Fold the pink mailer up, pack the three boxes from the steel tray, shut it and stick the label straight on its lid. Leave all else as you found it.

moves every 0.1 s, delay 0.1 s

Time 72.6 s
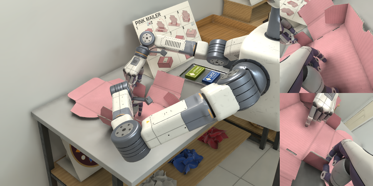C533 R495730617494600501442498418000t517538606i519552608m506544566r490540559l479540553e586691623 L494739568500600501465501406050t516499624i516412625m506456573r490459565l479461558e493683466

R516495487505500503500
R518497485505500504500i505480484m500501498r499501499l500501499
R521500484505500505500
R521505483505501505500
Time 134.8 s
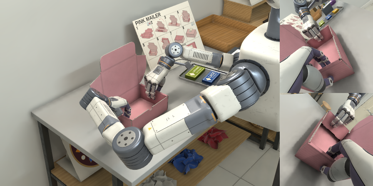C533 R514734602484599494435485425004t517537624i523556624m506556624r490545558l478542551e614706625 L481731556513597519443524421027t516471623i524430625m507429625r490459562l479461557e494684458

Rt503530485i499490496m499489494 L498517498503500497500t500498500i500504499m500504499
Rt502530486 L499522497
Rt502529486 L500525497497499499500
L500527496495499500500
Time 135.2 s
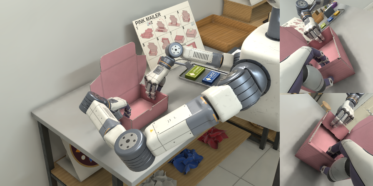C533 R515734602484599494435485425004t517537624i524556624m506556624r490545558l478542551e614706625 L481732556513596524443527422026t515472624i524432625m507430625r490457560l479461557e495685458

L501528496492500501500m499503500
L501528497490500502500t500495499i499503500m499503500
L501528497489500501500t500494499i499503500m499504500r500502503l500500499
L500528496491499500500t500492499i499504500m500504499
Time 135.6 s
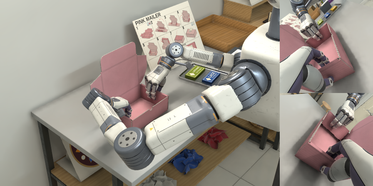C533 R515734602484599494435485425004t517537623i524556624m506556624r490545558l478542551e614706625 L481733556506598517442517421023t515472623i523433625m506433625r490457557l478461556e494684459

Rt502528487i498491496m499490495 Lt501491498i500504499m500504499r500502504
Lt501489498i500505499m500505499l501499499
Lt501488497m500505499
Lt501487497i499505499m500505499r500501504
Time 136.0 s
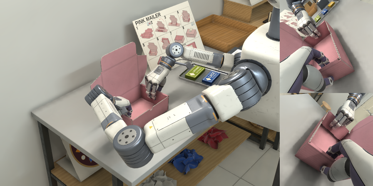C533 R515734602484599494435485425004t517537623i523556624m505556624r490545558l478542551e614706625 L482733556504599514442514420021t516471624i524436625m506435624r490457556l479460555e494683459

Lt501486496i499505499m500505498
Rt503533483i498488495m500487493 L498521496497500496500t500493498i500502499m500503499r500500502
Rt503534482i498487494m500486492 L498511499499500498500t500501500i500499500m500499500r500500501
Rt504535481 L498506501t500503500i500497500m500497500
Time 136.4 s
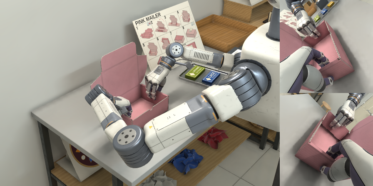C533 R515734602484599494435485425004t517537623i524556624m504556624r490545558l478542551e614707625 L482733556503599514441513420021t516471624i524435625m506434624r489456556l479460555e494683459

L498505501498499495500t500503500i500497500m500497500
L499507501494499496500
L500509502491499501500
L500511502490499503500t500497500r501504510l500501504
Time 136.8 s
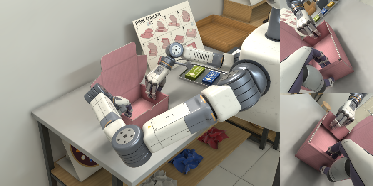C533 R515734602484599494435485425004t517537624i524556624m504556624r490545558l478542551e614707625 L482733556503600508442509419028t516474624i524432625m506431624r490456556l479460555e493682461

L499510500t500493499i500502500m500502500r500503509l500501503
L497510497r500502507
L496511496m500504499l501500499
L496511496t501493499i499504500m500505499r500500503
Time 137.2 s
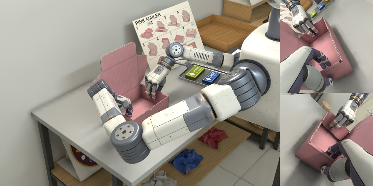C533 R515734602484599494435485425003t517537624i524556624m504556624r490545558l478542551e614706625 L482732556500600504442504419026t515472624i524432625m506431625r490459559l478461558e492681462

Lt501492498i499504499
L495511496t501490498i499505499m500506499l500499499e500499498
L495511496501499496500t501489497i500505498m499506498
L495511495502499496500t501488497i500506499m499507498r500501502
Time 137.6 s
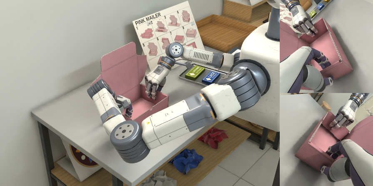C533 R515734602484599494435485425003t517537623i524556624m504556624r490545558l478542551e614706625 L482733556501600505441504419023t515471624i523433625m506432625r490457559l478460556e492681461

Lt501487497l501500499
Lt501486496i499506499m500507498
Lt501484495i499507498m500508497
Lt502483495i499508498m500509497r500502501l500500499
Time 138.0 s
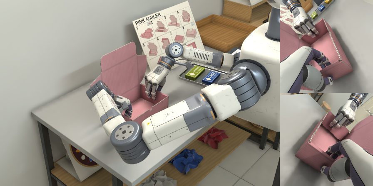C533 R515734602484599494435485425003t517537623i524556624m504556624r490545558l478542551e614706625 L482733556501600506441506419021t515470624i523434625m506433625r490456559l479460555e492681461

Rt503534483i497488495m501487493 L496512497500499497500t502482495
Rt503532483i497489495m501488493 L497515497503499494500t502481494i499509498m500510497
Rt503531485i497490496m501488494 L498519497507499491500t502480493r500502501l500499499
Rt503530485m501489494 L498523496508499490500t502478492i499509497m499509496
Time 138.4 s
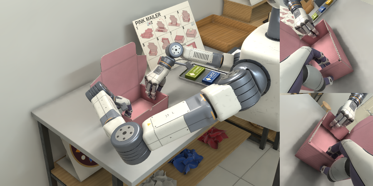C533 R515734602484599494435485425004t517537623i523556624m505556624r490545558l478542551e614706625 L482733556505599511441512420020t515471624i523436625m507435625r489456558l478460555e493682460

Rt502530486 L498526495507499491500t502476492m499509496r500502500l501499499
Rt502529486 L498529495t503474491i499508497l501500499
L499530495499498495500t503473491m500508497r501502500
L499531495496498496500t503472490i499508497l500500499
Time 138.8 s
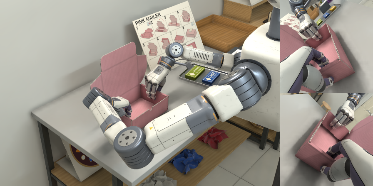C533 R515734602484599494435485425004t517537623i523556624m506556624r490545558l478542551e614706625 L482732556507598518441519421019t515472624i523438624m506437624r489455559l479459553e494684459

L499531496494498497500t503471489i499509497m500509496r500502500l500500499
Lt503470489l500499499
Rt502528487i499491496m499489495r500499499 Lt503470489i499509497m499509496r500501499l500499499
Lt503469488m499509496
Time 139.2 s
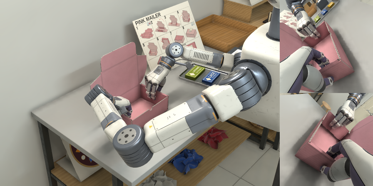C533 R515734602484599494435485426004t517538623i523557624m505557624r490545558l478542551e614706625 L482733556504599514441514420018t515472624i524439624m506438623r489455558l478458552e493683459

L499530495l500500499
Rm500489494
Rt503533483i497487494m500486492 L499523497499499496500t501484496i499505499m500505499r500501500
Rt503534482 L498511499500500498500t500501500i500501500m500501500r500500501l500500501
L497506500499499498500t500503500i500498500m500498500
L497505500498498495500t500503500i500497500m500497500
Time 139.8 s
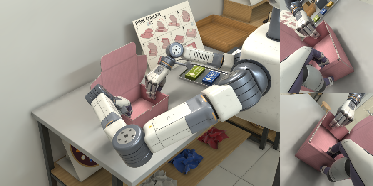C533 R515734602484599494435485425004t517538623i522556624m508556624r490545558l478542551e614707625 L482733556503599513440512421020t516473624i524438624m506437624r489455558l478458552e493683459

L498507500495498496500
L498510500492498500500
L498511500491499503500t500497500i500499501m500499501r501505508l501503507
L498511499t501488498i499503500m500503500r501505506l501502506
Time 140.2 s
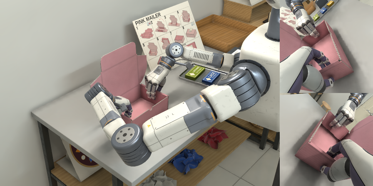C533 R515734602484599494435485425004t517538623i522556624m508556624r490545558l478542551e614707625 L482733556503600507442507419025t515475624i524435624m506434624r490455557l478459553e492681461

L497511498t501482496i499507499m500507499r500503504l501501502
L496512496t501488497i499505498m500506498r500500502l501499498
Lt501486496i499506498m500507498
Lt501485496i499507498m499508498r500501502
